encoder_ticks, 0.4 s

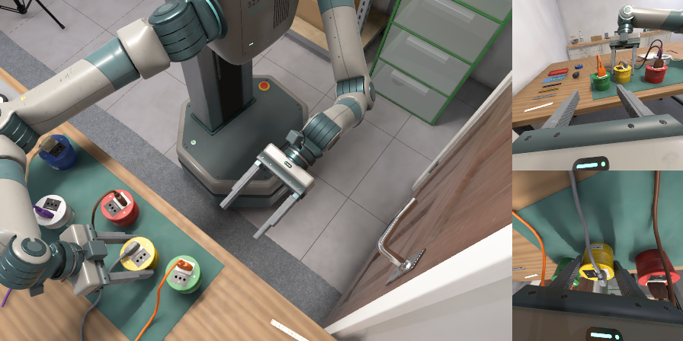R joints 118 108 -105 95 117 -96 -77, 352 -621 820, 19 54 -82, -95 33 0, 74. L joints 45 -14 -56 98 -129 54 -9, 459 -410 872, 3 -97 -24, -100 -3 0, 90. Torso joints 502. Camera 689 -588 1719, -31 30 -90, 69 72 0
3396,3273,856,3134,3382,950,1173,74,2565,1890,1413,3166,579,2659,1946,90,502

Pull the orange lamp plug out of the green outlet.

3390,3306,879,3218,3371,996,1285,64,2564,1890,1413,3167,578,2659,1947,90,503
